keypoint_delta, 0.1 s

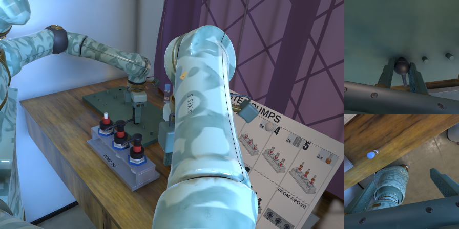R 46 331 359, 0 100 0, 39 0 -92, 110. L -91 570 951, 0 100 0, 34 0 -94, 28. Base. Camera 614, 4 50 87, 100 -8 0

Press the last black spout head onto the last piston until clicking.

R500500500 L500492500490499526508499474 B500500500
